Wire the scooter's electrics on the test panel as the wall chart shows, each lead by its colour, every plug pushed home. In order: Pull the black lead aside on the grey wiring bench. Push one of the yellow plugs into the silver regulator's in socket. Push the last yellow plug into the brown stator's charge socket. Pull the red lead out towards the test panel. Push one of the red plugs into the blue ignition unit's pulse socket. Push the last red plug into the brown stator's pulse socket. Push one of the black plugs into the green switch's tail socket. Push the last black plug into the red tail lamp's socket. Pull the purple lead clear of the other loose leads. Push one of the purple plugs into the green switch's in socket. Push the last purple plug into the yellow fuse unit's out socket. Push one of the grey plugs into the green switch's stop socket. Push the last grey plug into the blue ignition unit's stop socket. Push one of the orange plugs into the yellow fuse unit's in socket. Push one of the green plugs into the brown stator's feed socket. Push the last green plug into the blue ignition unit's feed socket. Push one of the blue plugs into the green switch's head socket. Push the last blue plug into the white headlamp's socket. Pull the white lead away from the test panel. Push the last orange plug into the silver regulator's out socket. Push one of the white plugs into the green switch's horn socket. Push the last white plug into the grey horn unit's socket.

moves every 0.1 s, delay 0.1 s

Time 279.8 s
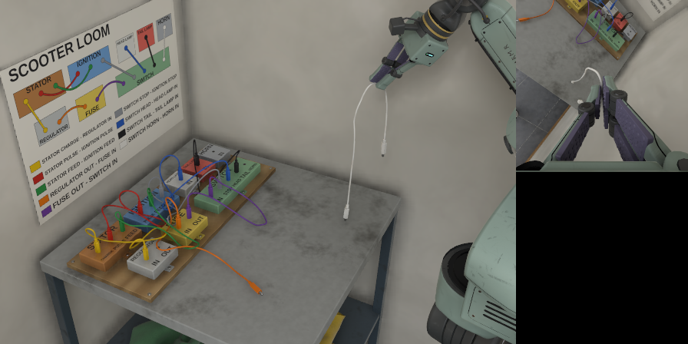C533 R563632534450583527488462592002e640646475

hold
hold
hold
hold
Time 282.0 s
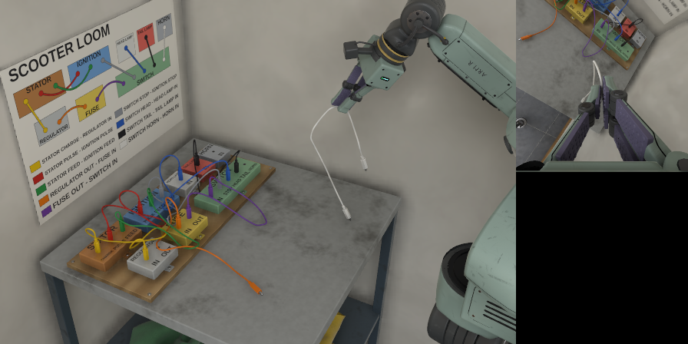C533 R541643524455585528494466594002e636645478

R469537488492515495500
R471536488492515495500e478494513
R471535488491515495500e473502519
R471536489491515495500
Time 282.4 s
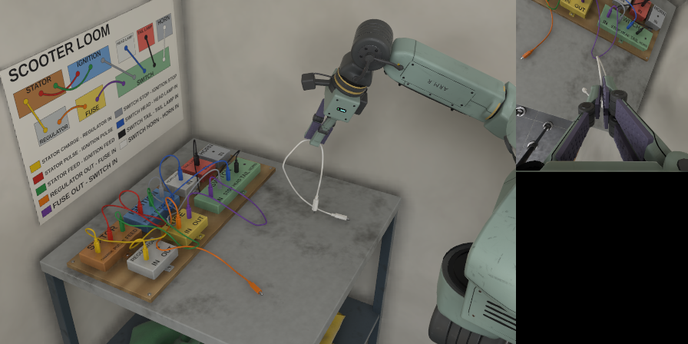C533 R527659519468591525514478597002e628641482

R473535489492515495500e469502517
R473533489492515495500e467509520
R472534490492515495500e466507518
R471536490492516495500
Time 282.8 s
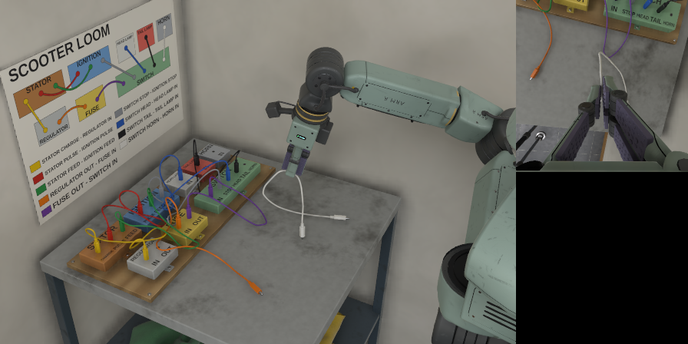C533 R515674514481596518535489593002e614643490

R472535489492515495500
R472535489492515495500
R470537489492515495500
R469538489492515495500
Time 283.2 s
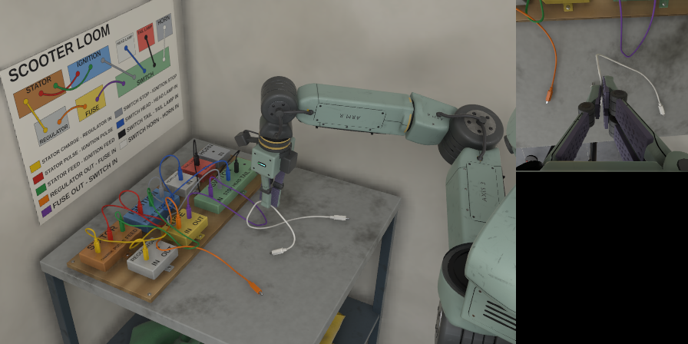C533 R502691509493599509555496583002e597644496

R470539488493514496500
R471538488495510498500
R475534490497505499500
R481527492
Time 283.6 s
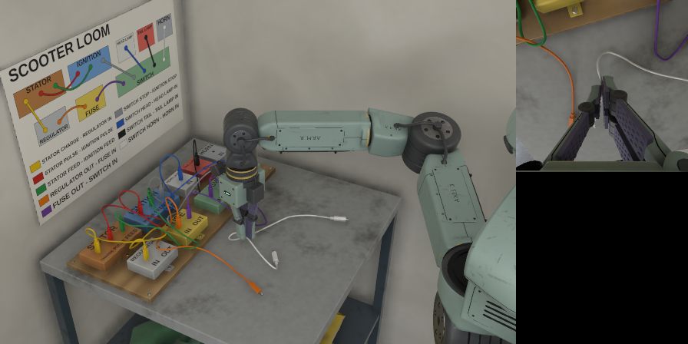C533 R489707504500600500569500572002e581650499

R486520494
R493511497
R498503499
hold
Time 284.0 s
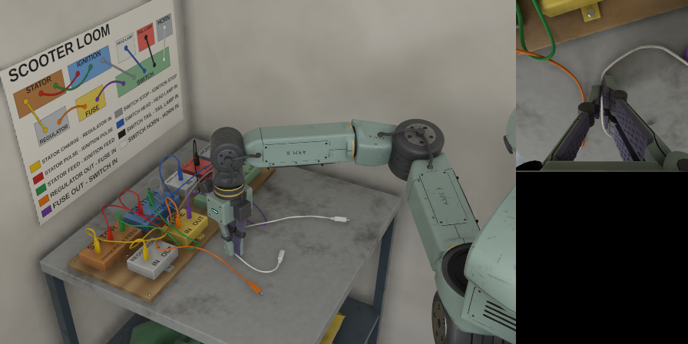C533 R484715502500600500569500572002e575654500

hold
R500500500500500500518
hold
R500499501
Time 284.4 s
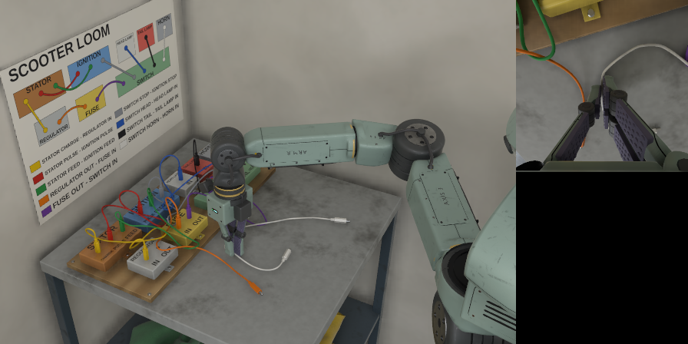C533 R484715502500600500569500572004e575654500

hold
R500500500
hold
R500498500
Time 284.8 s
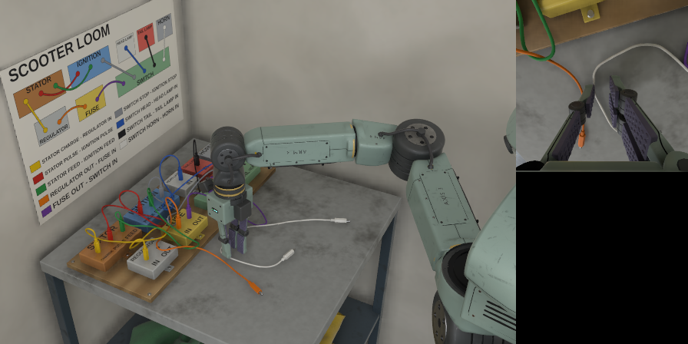C533 R484715502500600500569500572020e575654500

R503485501
R506471503
R506476502
R502491501
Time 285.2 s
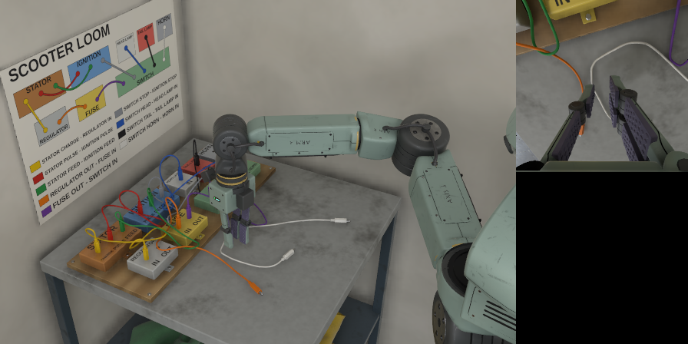C533 R486706503500600500569500572020e576651500

hold
hold
R505498486500502500497
R510496472499505499500
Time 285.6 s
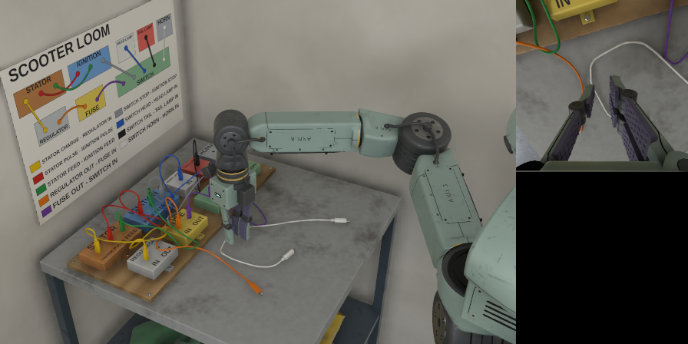C533 R486706502500600500570500572020e576650499

R514495463499508499500
R514498460499509499500
R513506463498508499500
R511512471498507499500
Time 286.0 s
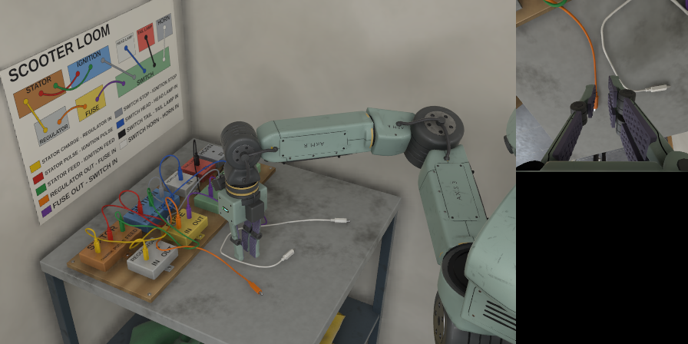C533 R492705486501600499577500563017e581646498

R506516483499504499500
R502516493499502499500
R501510498
hold
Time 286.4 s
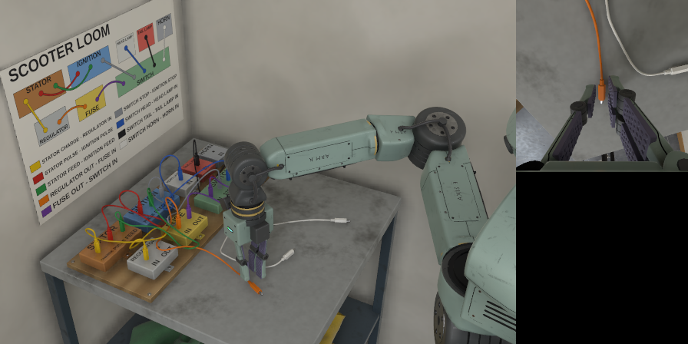C533 R495711480502600497581500559017e582646498

R500500500
hold
R500501500
R500506500500499500500
R499511501
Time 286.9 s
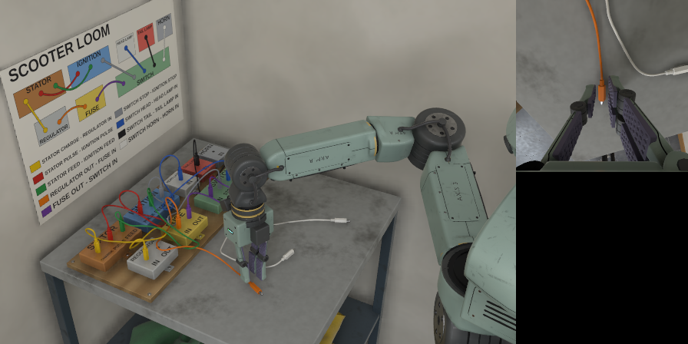C533 R495712480502600497581500559017e582647498

R499512501
R500510500
R500507500
R500505500
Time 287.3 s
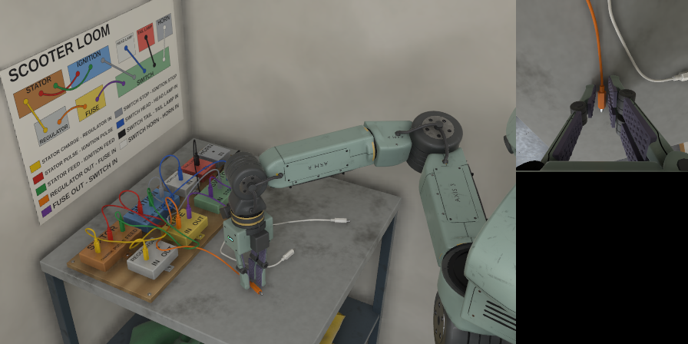C533 R495717480502600497580500560017e582649499

R500503500
hold
R500501500500500500483
hold
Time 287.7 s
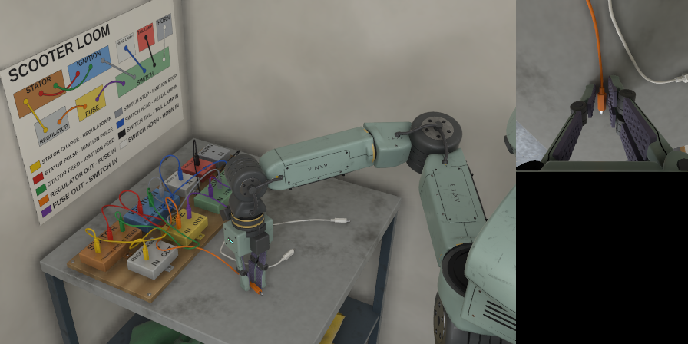C533 R495717480502600497580500560017e582650499

hold
hold
hold
hold
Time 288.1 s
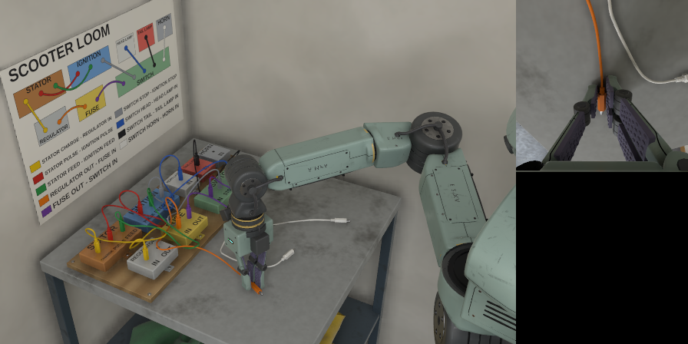C533 R495718480502600497580500559011e582650499

hold
hold
R494485502502499503500
R487471505505497506500e501494498
R480465508508495509500e497503501
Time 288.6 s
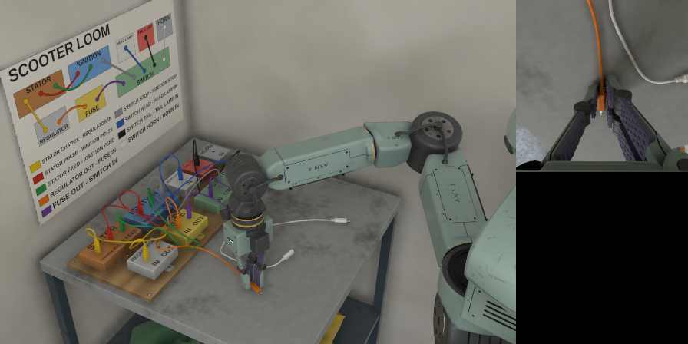C533 R494715480501600498580501560010e582649499

R474468511510494511500e495503501
R469472513512493513500e494495498
R468477512512493513500e496494498
R469480513512494513500
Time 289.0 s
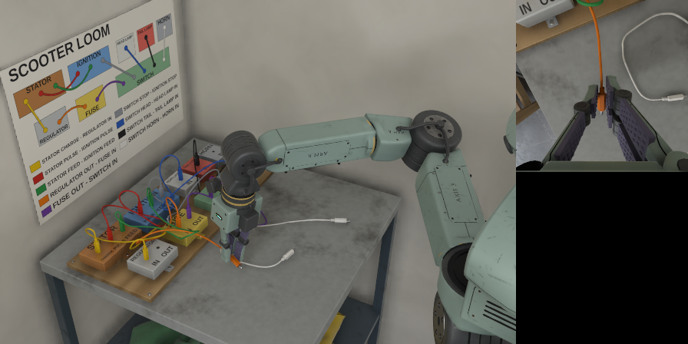C533 R483701485484598512574504567010e580648499

R468482513512494514500
R469483512512493514500
R470484512512493514500
R470484513512493514500
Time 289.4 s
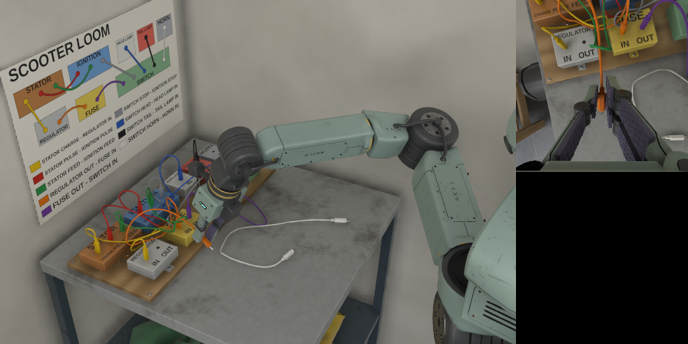C533 R469693490464590526566505575010e578646498

R470485513512493513500
R469487513512493514500
R468491513512493514500
R468500514512493513500
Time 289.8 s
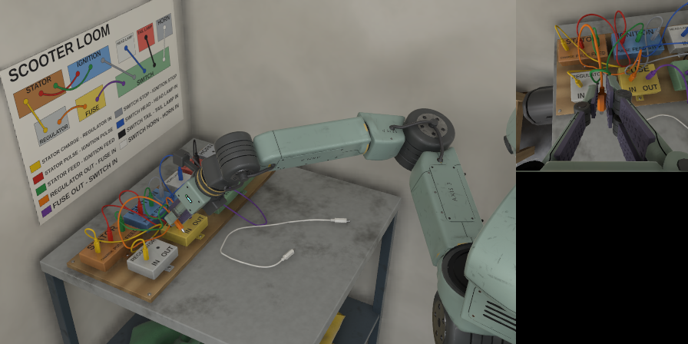C533 R455686495444575535557504582010e577648498

R469511513511494513500
R478524509507496509500
R489533505503498504500
R496531502501499502500
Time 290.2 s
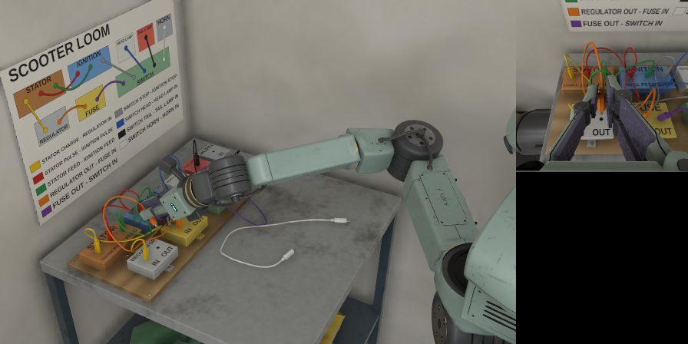C533 R443690501430559540549500587010e573656501

R499524500
R500513500
R500505500
hold
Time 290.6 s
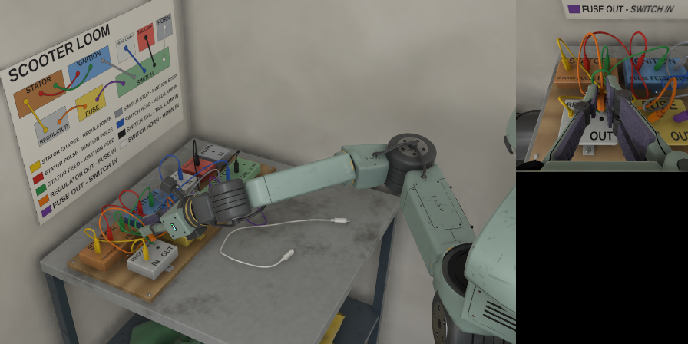C533 R442701501428557540548500588010e573663502

hold
R502503500
R503506499
R503507498
R503506498
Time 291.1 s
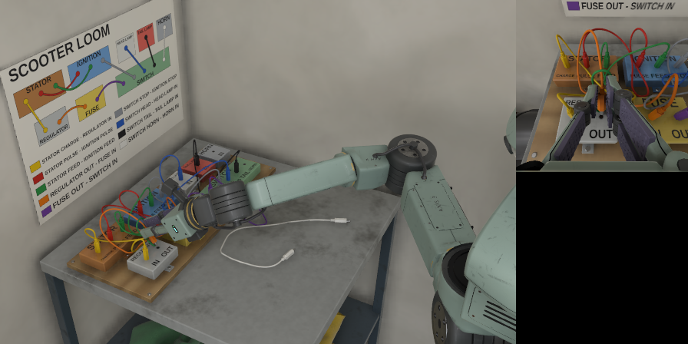C533 R442702501428557540548500587010e573664502

R503506499
R504507498
R505506497
R507506496
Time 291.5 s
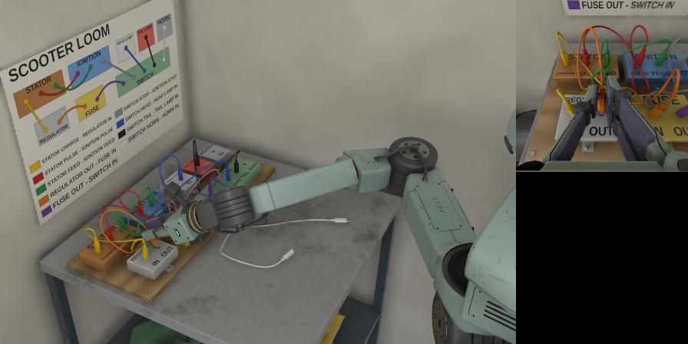C533 R443703500427556540548500588010e574665503

R509506495
R509506495
R508506495
R506506496e502494499
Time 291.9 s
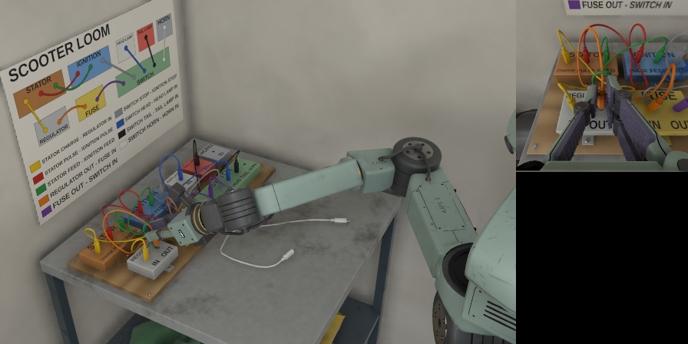C533 R445702499427555540548500587011e576665503

R503506498
R500507500
R499510501
R499513501
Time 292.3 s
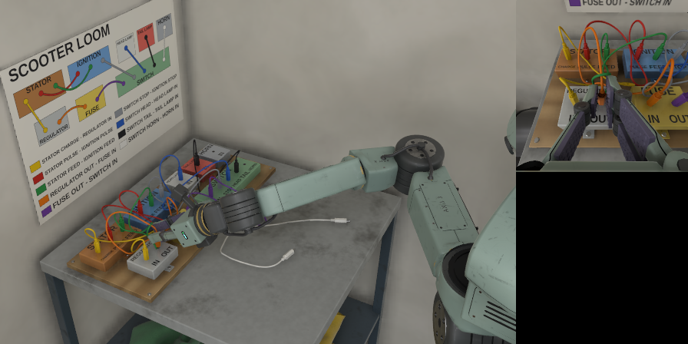C533 R447703498427556540548500588010e577664503

R499515501
R500515501
R500516500
R499517500
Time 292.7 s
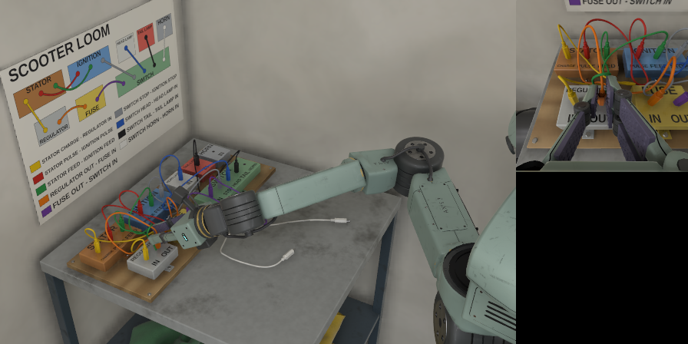C533 R447704498427555540548500588010e577665503

R499516501
R499515501
hold
hold
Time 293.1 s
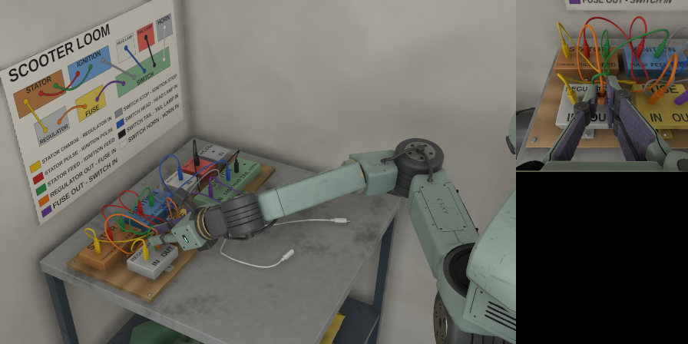C533 R447705498427555540548500588010e577666503

R499507501
R499501501499500497510
R499500501499500498506
R499499500
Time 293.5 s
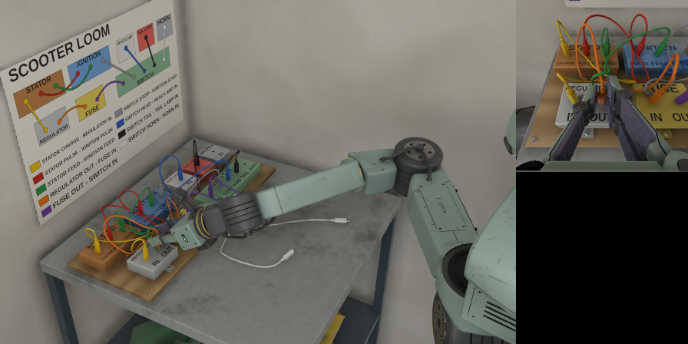C533 R447705499428557540548500588015e577665503

hold
hold
hold
R509491495
R518482490
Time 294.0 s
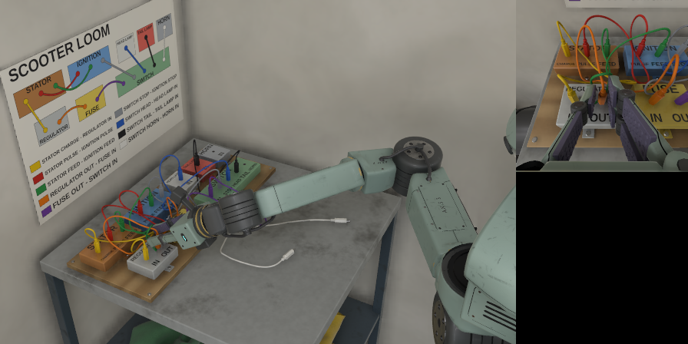C533 R447705498428557540548500588017e576665503

R522476488e518482497
R520477489e517481496
R515481491
R511485494
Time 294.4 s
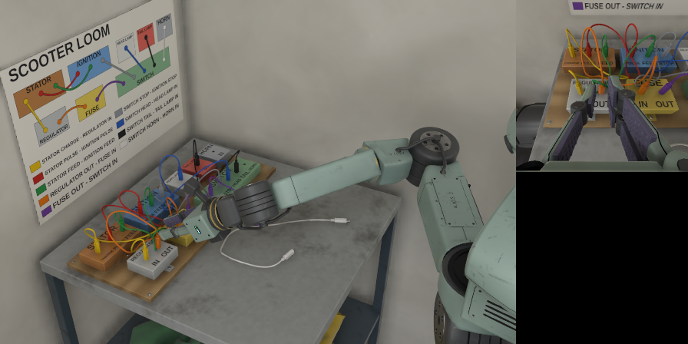C533 R455696494428557540548500588017e584658502

R506492497
hold
hold
hold
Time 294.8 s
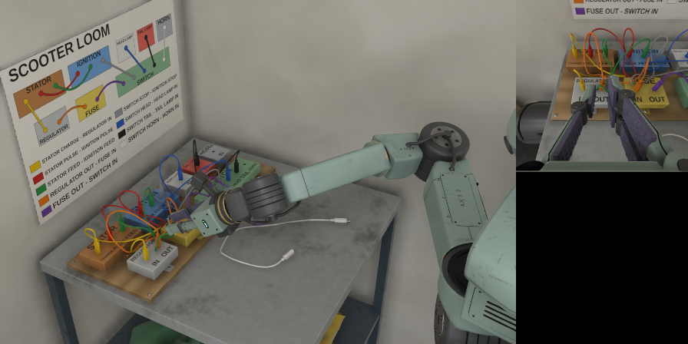C533 R458692492428557540548500588017e586656501

R491502505
R483505510
R479507512
R480507511
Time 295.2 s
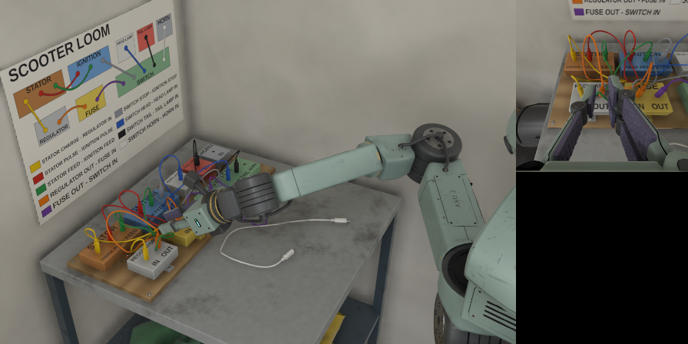C533 R453693495428557540548500588017e583657501

R485511508
R490517506
R494518503e494507501
R498517502e497507501
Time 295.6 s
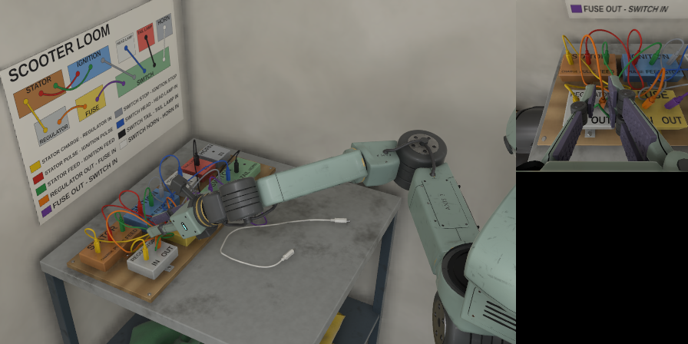C533 R447699498428558539548500588017e577661502

R500512500
R501508500
hold
hold
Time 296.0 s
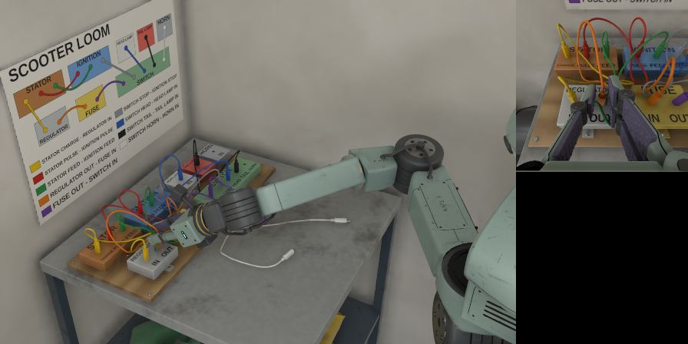C533 R447704499428557539548500588017e577663503

R500500500500500500483
hold
hold
hold
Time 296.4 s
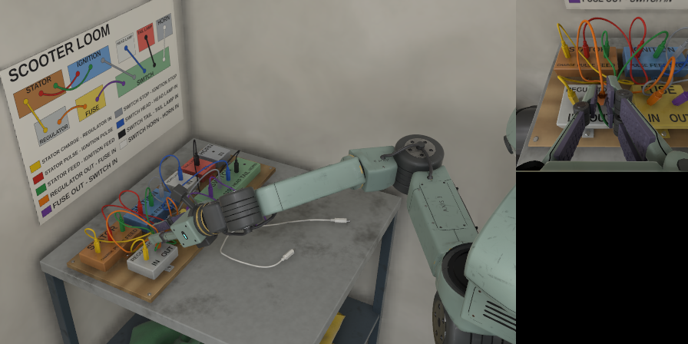C533 R447704499428557539548500588011e577664503

hold
hold
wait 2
R500498500
R500497500
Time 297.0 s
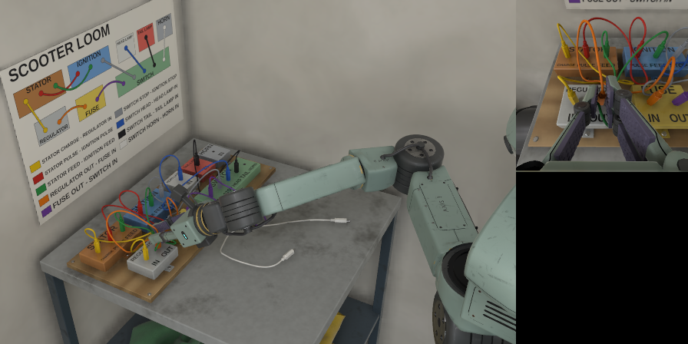C533 R447704499428557539548500588010e577664503

R500495500
R500493500
R500491499
R500488499
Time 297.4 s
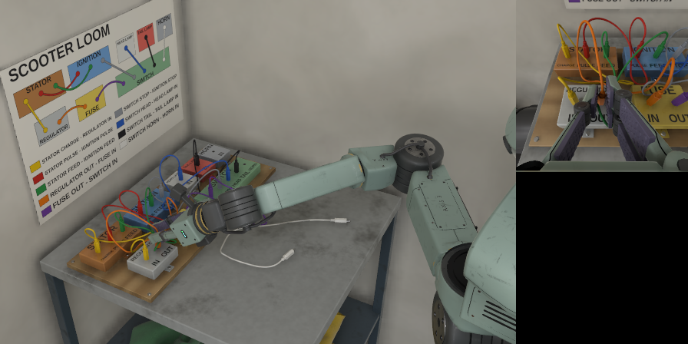C533 R447703499429558539548500588010e577663502

R500489499
R499487499
R498483497
R498482496
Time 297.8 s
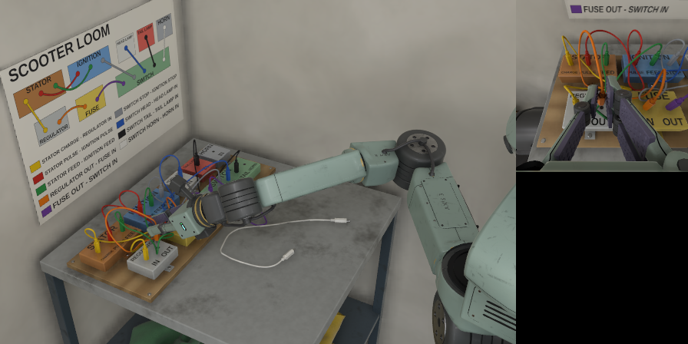C533 R447697498428557540548500588010e577660502

R499489497
R500496499
hold
hold
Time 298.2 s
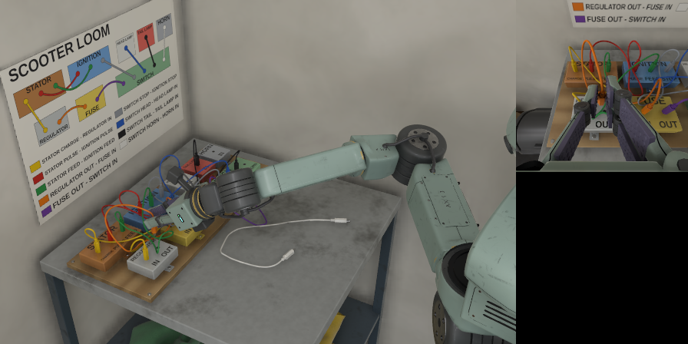C533 R446692497428557540548500588010e576657501

R494507501
R489513501
R491518500e492507501
R496519500
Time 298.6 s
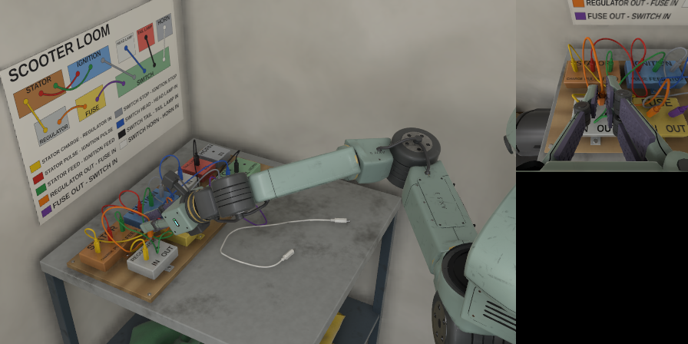C533 R443696497428557539548500588010e574659502

R500514501
R503507502
R510503507
R516501511
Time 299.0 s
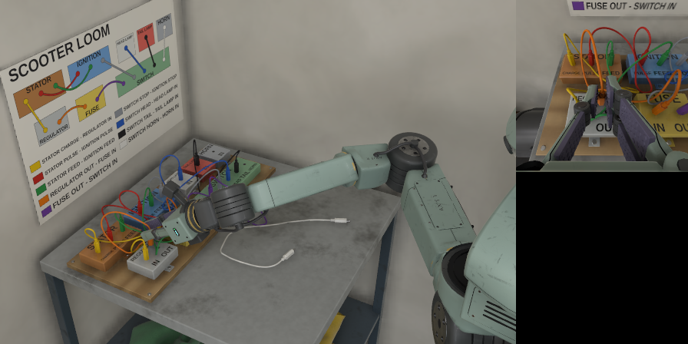C533 R444701498428557540548500588010e573662502

R521500513
R524500512
R524502509e527497499
R521504506
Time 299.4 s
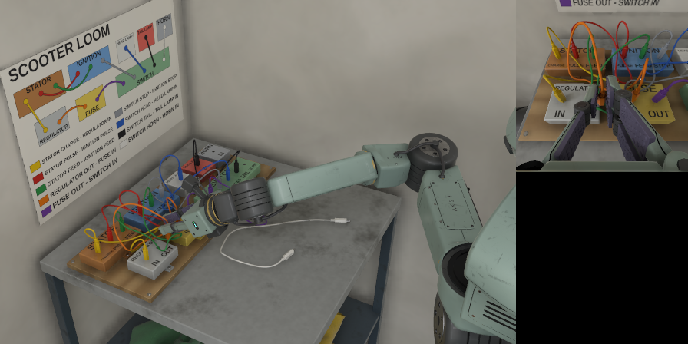C533 R453701503428557539548500588010e583663503

R514504504
R508502501
R502492500
R497482498
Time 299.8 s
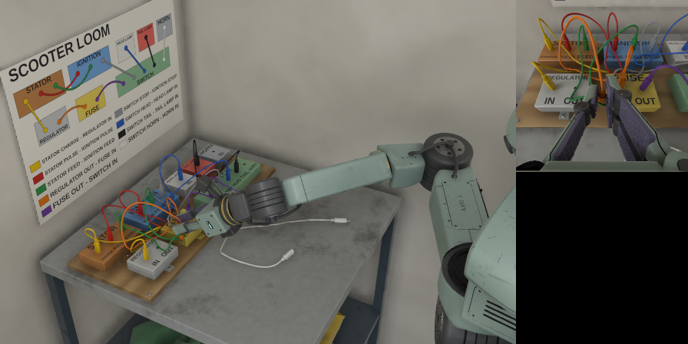C533 R459702505428557539548500588010e590663502

R487479494
R478481490
R475491487
R476499487
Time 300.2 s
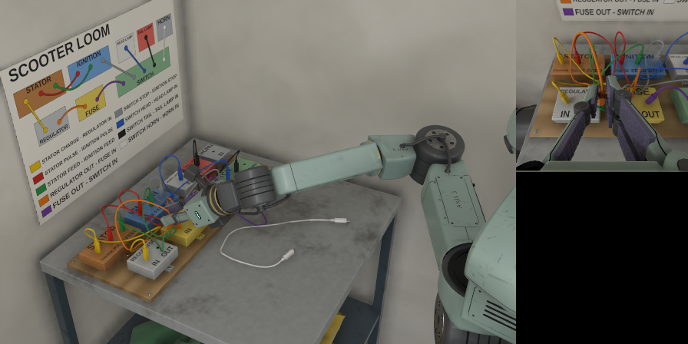C533 R452694502428557539548500588010e585658502

R485502492e482498499
hold
hold
hold
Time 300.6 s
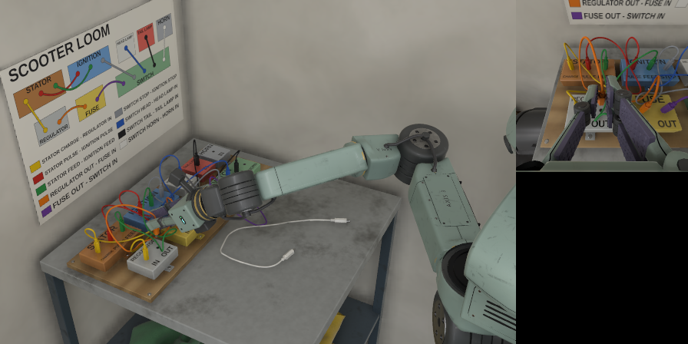C533 R447694499428557540548500587010e577657501

hold
R503501505
R507503509
R507510507
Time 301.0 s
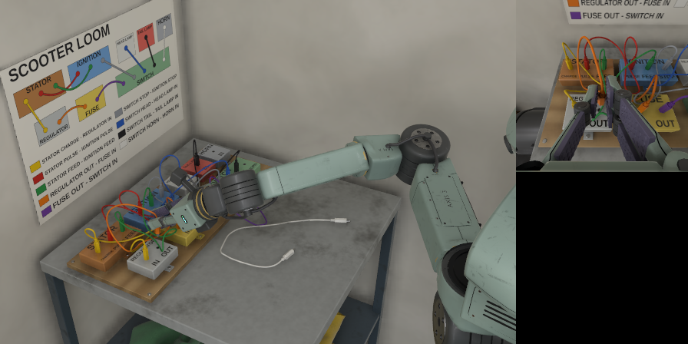C533 R448694500428557540548500588010e578657501

R503515502
R502514501
R504510500
R513505501
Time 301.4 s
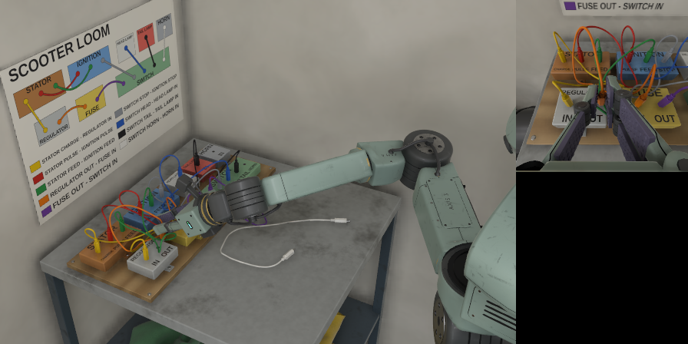C533 R450700501428557540548500588010e580661502

R523503501
R532502500e531497497
R536504499
R536504499
